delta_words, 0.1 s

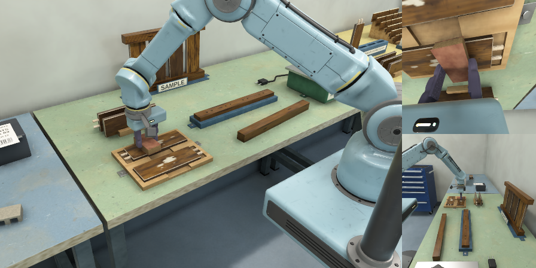R -157 549 817, -1 100 0, -77 0 -64, 41. Base. Camera 592, 1 53 84, 100 -2 0

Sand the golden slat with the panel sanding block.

R right 31 down 3 away 23 tipaway 0 close 10 B500500500
